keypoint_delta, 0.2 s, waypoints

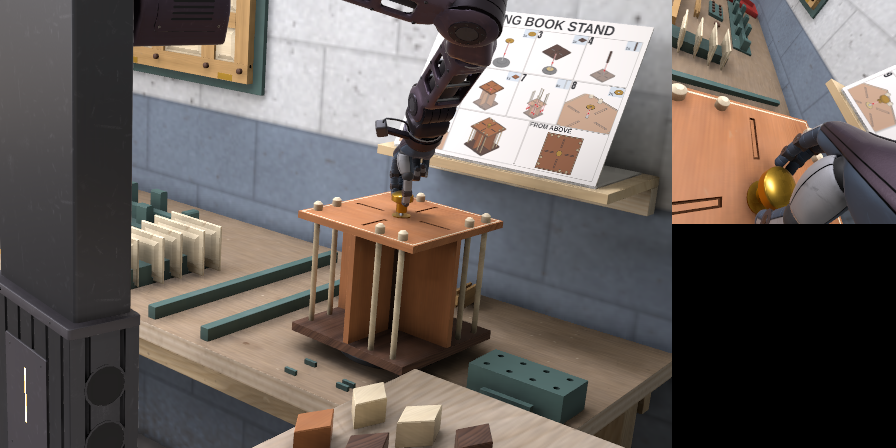R 139 411 1662, -1 100 0, -14 0 99, 41, tips 12 12 105, 20 66 106, 5 66 106, -9 34 52, -18 33 47. Base. Camera 696, 2 27 96, 100 -6 0

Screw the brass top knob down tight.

R501501501508499506495499494t500500500i500500500m500500500r500500502l500500501 B500500500
